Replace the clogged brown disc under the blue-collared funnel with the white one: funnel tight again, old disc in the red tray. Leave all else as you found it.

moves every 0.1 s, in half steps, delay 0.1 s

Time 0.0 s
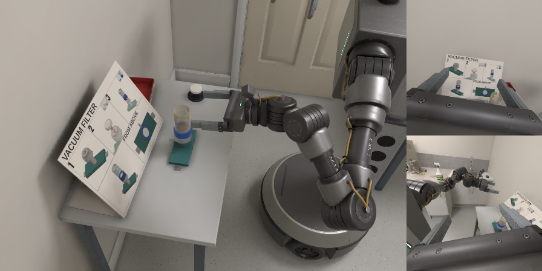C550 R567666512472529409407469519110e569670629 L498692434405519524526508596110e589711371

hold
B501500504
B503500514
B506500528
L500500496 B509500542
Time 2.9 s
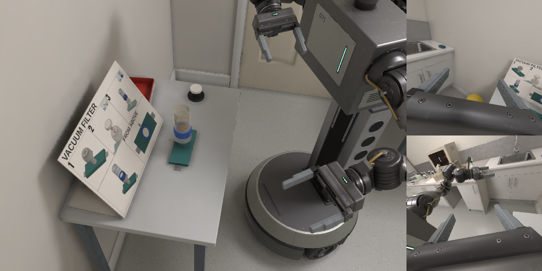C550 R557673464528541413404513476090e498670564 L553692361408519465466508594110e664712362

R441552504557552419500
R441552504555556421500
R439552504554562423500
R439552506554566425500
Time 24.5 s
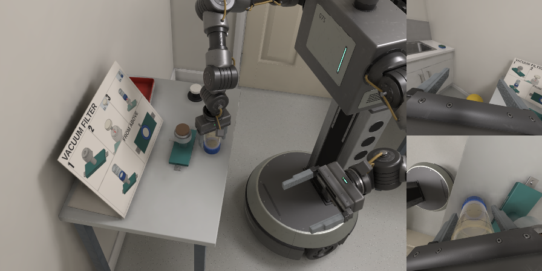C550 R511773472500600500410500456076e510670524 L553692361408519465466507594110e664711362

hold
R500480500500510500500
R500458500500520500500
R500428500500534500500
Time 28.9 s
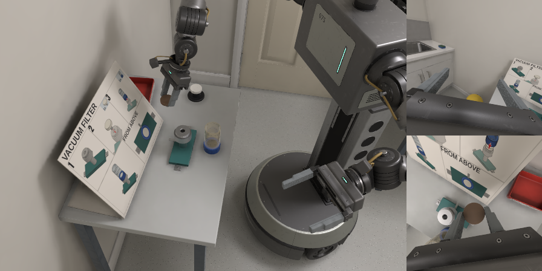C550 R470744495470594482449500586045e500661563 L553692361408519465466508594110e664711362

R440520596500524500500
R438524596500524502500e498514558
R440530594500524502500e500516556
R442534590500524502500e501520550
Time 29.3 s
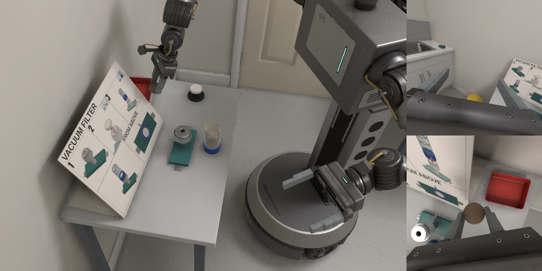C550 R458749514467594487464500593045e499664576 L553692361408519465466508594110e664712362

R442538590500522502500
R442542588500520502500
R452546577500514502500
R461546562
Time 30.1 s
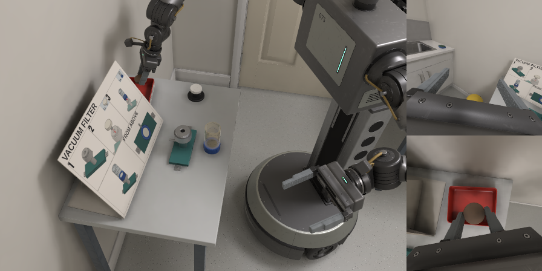C550 R442763539464593493480500598045e500674590 L553692361408519465466508594110e664711362

hold
hold
hold
hold
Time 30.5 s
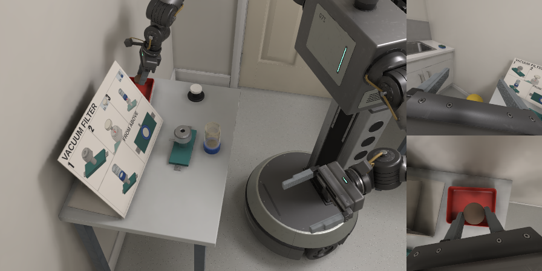C550 R442763540464593493480500598045e500675591 L553692361408519465466508594110e664711362

hold
R500498498
hold
hold
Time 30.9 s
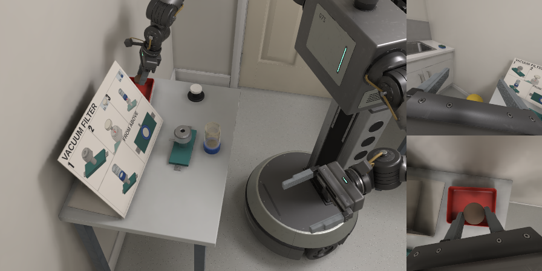C550 R442763539464593493480500598045e500675590 L553692361408519465466508594110e664711362

hold
R500512500
R500528502
R500542502
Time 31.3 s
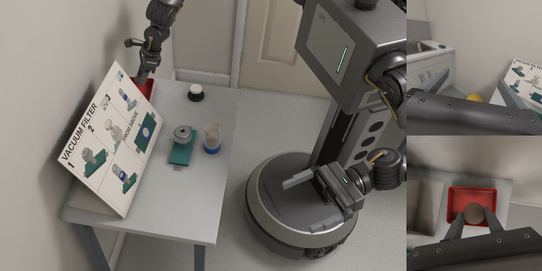C550 R442764539464593493480500598045e500675590 L553692361408519465466508594110e664711362

R498544502
R498538500
R500528500500502500500
R500518500
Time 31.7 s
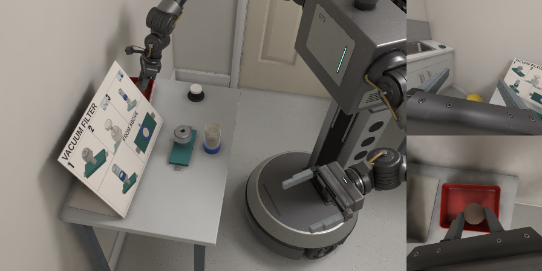C550 R442772539464593493480500598045e499680589 L553692361408519465466508594110e664711362

R502514502
R500508500
hold
hold
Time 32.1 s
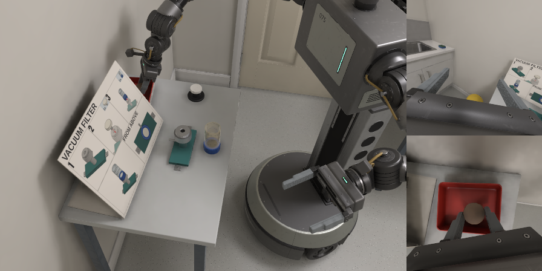C550 R442775539464593493481500598045e499682588 L553692361408519465466508594110e664711362

hold
R500504500500500500517
hold
hold
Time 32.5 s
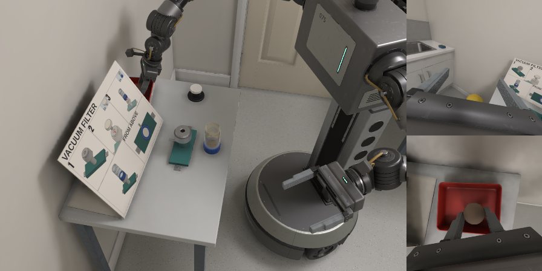C550 R442775539464593493481500598052e499682588 L553692361408518465466507594110e664712362

hold
hold
hold
R500480500
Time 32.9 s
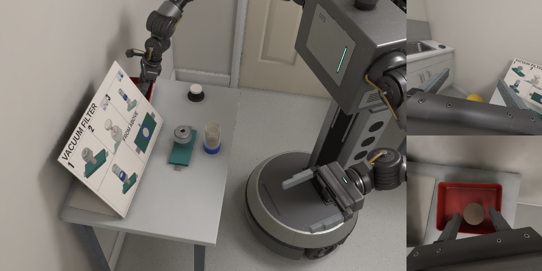C550 R442775539464593493481500598062e499682588 L553692361408519465466507594110e664711362

R502460500500498500514
R508442501e503458510
R522440500500498498500
R544452499500498498500
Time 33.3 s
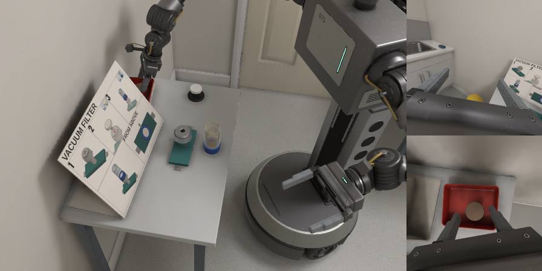C550 R443767539464593493480500598072e499678590 L553692361408519465466507594110e664712362

R571474497500496498500
R595494498500494496500
R609502495500492496500
R617506496502490496500e508490523
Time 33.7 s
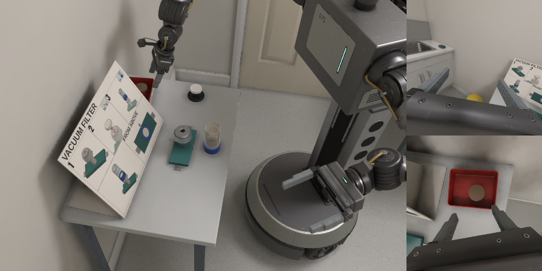C550 R457763539466594492477500597076e501673595 L553692361408519465466508594110e664711362

R617506494502490496500
R617506494500492496500
R615506494500492496500
R605506495500492496500
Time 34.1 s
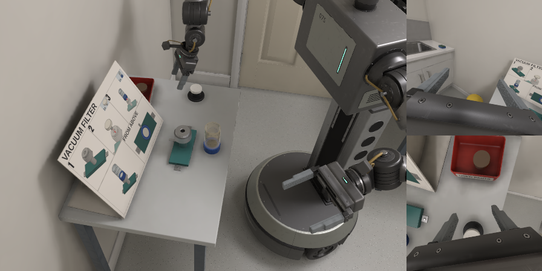C550 R480764537468594490471500596076e502672599 L553692361408519465466507594110e664711362

R591506495500494496500
R567504497500496496500
R542504498e496494481
R520502500
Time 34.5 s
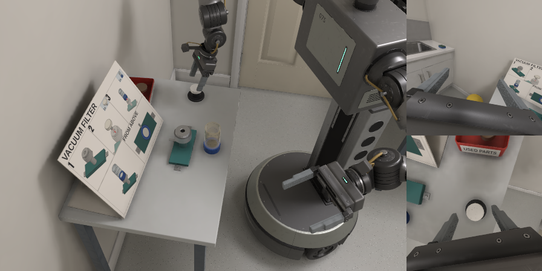C550 R496764537470595489467500595076e502672597 L553692361408519465466507594110e664711362

R510502499
hold
R502500500500498500500
hold
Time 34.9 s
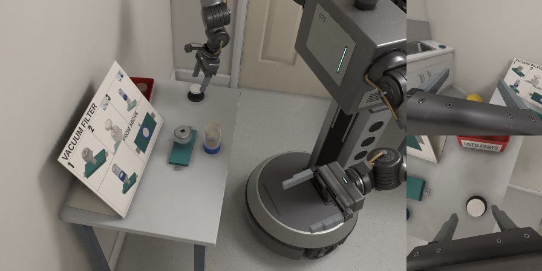C550 R498765537470595489467500594076e501671595 L553692361408519465466508594110e664712362

hold
hold
R494510499
R490522499
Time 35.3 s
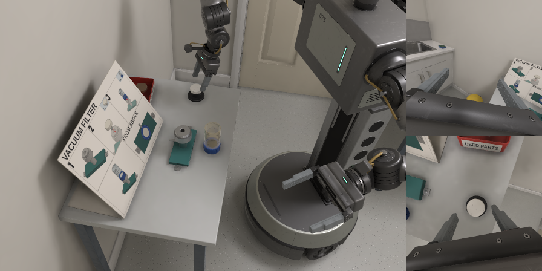C550 R498765537470595489466500594076e501671595 L553692361408519465466507594110e664712362

R488532499
R490532499
R496528502
R498520500
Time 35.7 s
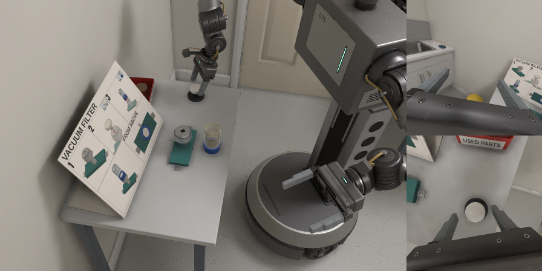C550 R496771536471595489466500594076e501675596 L553692361408519465466508594110e664712362

hold
R500502500
hold
R500500500502500500460
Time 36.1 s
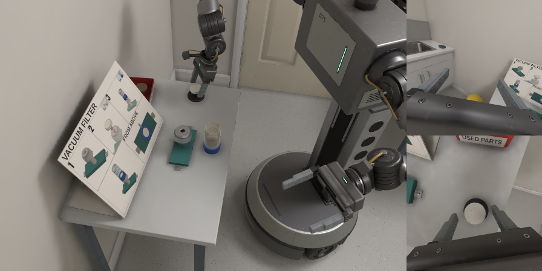C550 R496772536470595489466500594076e501678596 L553692361408519465466508594110e664711362

R500500500
hold
hold
hold
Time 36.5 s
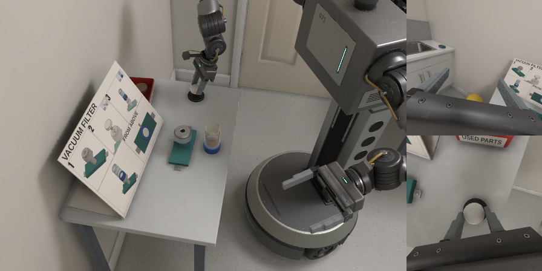C550 R496772536470595490466499594046e501677595 L553692361408519465466507594110e664712362

hold
hold
hold
R500480500
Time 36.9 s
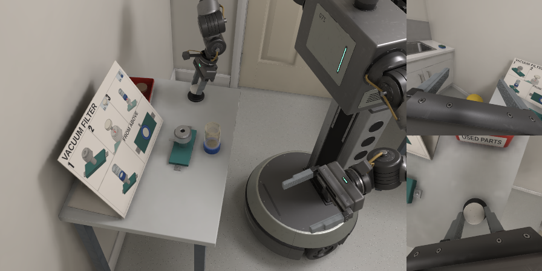C550 R496772536470595490466499594045e501677595 L553692361408519465466508594110e664712362

R500458500
R500434498
R501426492
R497428472500494498500e504442480
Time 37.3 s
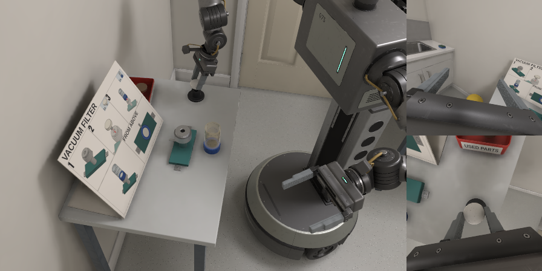C550 R496764536470595490466500594045e501672596 L553692361408519465466508594110e664712362

R491438449500490498500e500448464
R486456420500484498500e494462439
R485470398500480500500
R482478385500476500500
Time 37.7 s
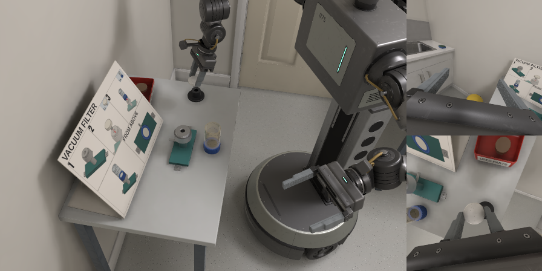C550 R494753525472595488459500591045e501663589 L553692361408519465466508594110e664712362

R482480385500476500500
R482480383498476500500
R484482386498478502500
R484482388498478502500e507490410
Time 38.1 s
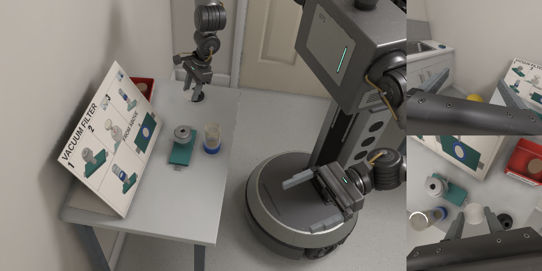C550 R490749502475595483445500584045e500661572 L553692361408519465466507594110e664711362

R483482390498478502500
R484488404500482502500
R488498420500486500500
R490508439498492500500
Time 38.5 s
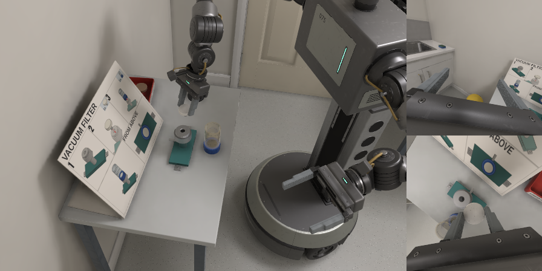C550 R487747482477595480434500576045e501660555 L553692361408519465466507594110e664711362

R491516451
R494520463
R495516471
R498508484
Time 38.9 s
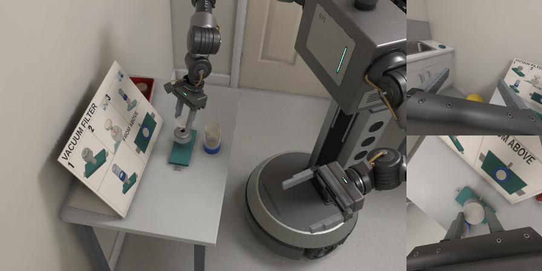C550 R485750473477595479433500574045e503663545 L553692361408519465466508594110e664711362

hold
hold
hold
hold
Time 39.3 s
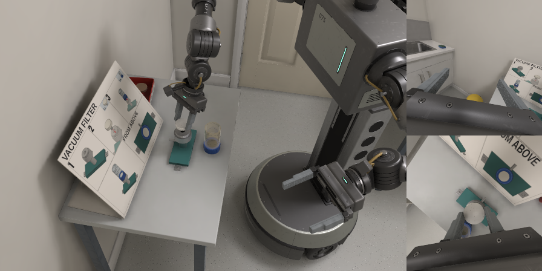C550 R485750471477595479433500574045e503664543 L553692361408519465466508594110e664711362

R500508500502498500500
R500518500
R502526502
R500528502
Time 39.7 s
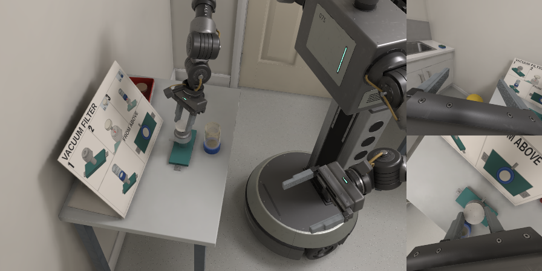C550 R485752471477595479432500573046e503665543 L553692361408519465466507594110e664711362

R500526500
R500522500
R500512500
hold
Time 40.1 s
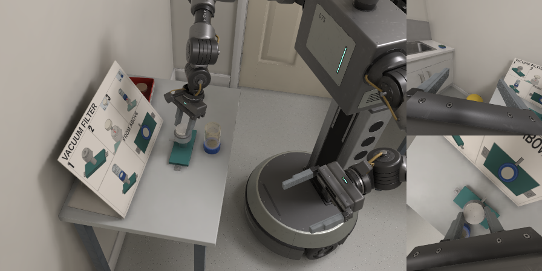C550 R485757471477595479432500573046e502668542 L553692361408519465466507594110e664711362

hold
hold
R500504500500500500524
hold
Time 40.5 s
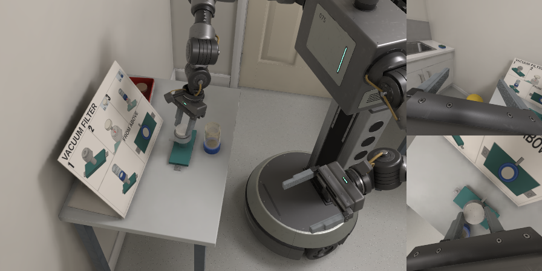C550 R485757471477595479432500573045e502669542 L553692361408519465466507594110e664711362

hold
hold
hold
hold
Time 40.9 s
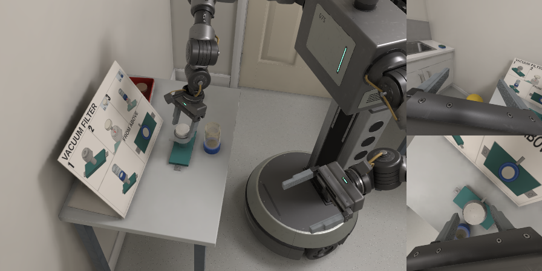C550 R485758471477595479432500573069e502669542 L553692361408519465466507594110e664711362

hold
hold
hold
hold
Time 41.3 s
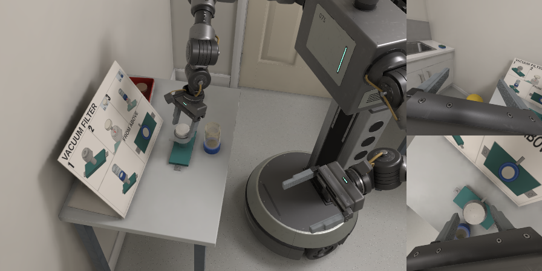C550 R485758471477595479432500573069e502669542 L553692361408519465466507594110e664711362

R504482504504492500500
R509464509508484499500
R517452510512474497500
R523458508517466496515
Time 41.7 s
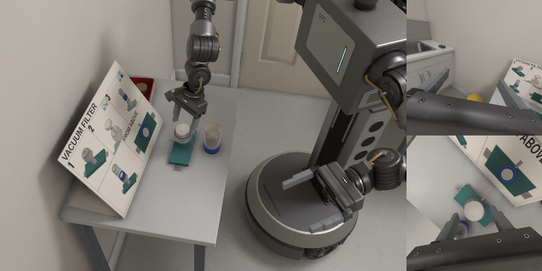C550 R486754472479596481427498568069e503666542 L553692361408519465466508594110e664711362

R532468503519456496500
R538482502519450496500
R544494501517446496500
R544500499517446496500e517478472
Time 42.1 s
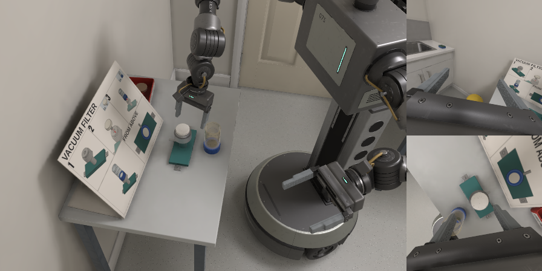C550 R493748473486598487410493543084e505659540 L553692361408519465466507594110e664711362

R547504497515446495500
R547506497515446495500
R547506497513446493500
R544504499513446493500
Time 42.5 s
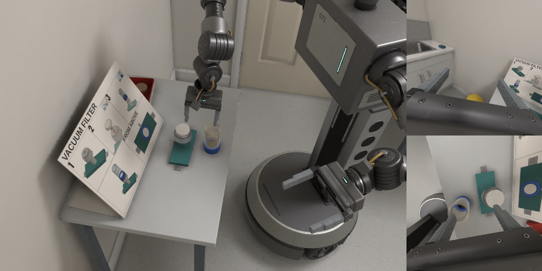C550 R502749472493600494400493507084e508656534 L553692361408519465466508594110e664711362

R540504498511452493500
R534502498509458493500
R524502499505472494500
R516500500502482496500
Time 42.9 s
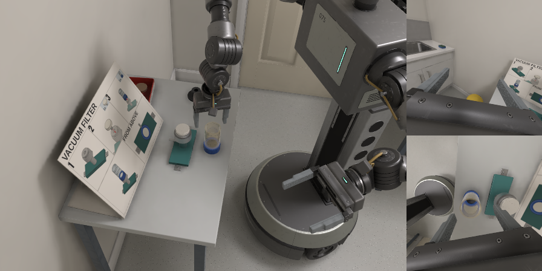C550 R509750472499600499403499475084e511654529 L553692361408519465466507594110e664711362

hold
R504500500500496498500
R502500500500498500500
hold
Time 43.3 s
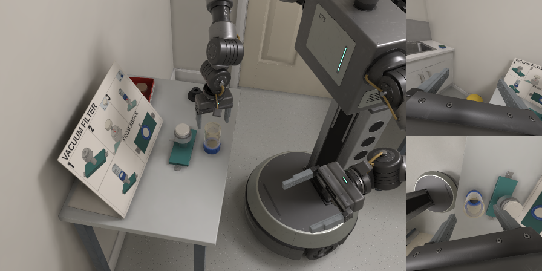C550 R511750472500600500405500469084e512654528 L553692361408519465466508594110e664711362

hold
hold
R500510500500494500495
R500522500500486500500
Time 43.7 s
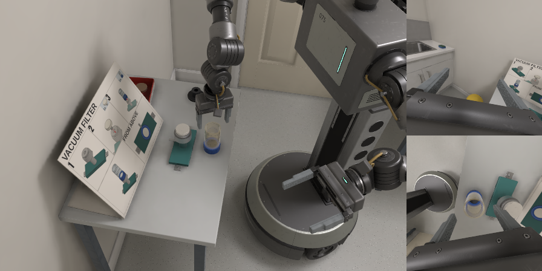C550 R511750472500600500405500469084e512654528 L553692361408519465466507594110e664711362

R500540500500478500500
R500552500500470500500
R500566500500464500500
R500570502500464500500
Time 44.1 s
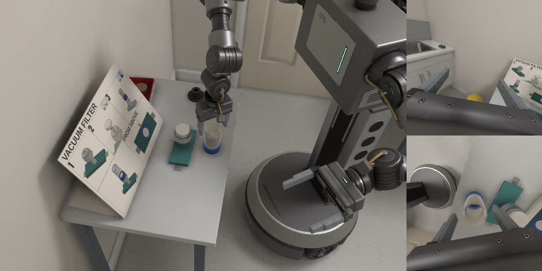C550 R511756471500600500410500457079e511658527 L553692361408519465466507594110e664711362

R500566502500466500500
R500556500500470500500
R500540500500478500500
R500526500500486500500
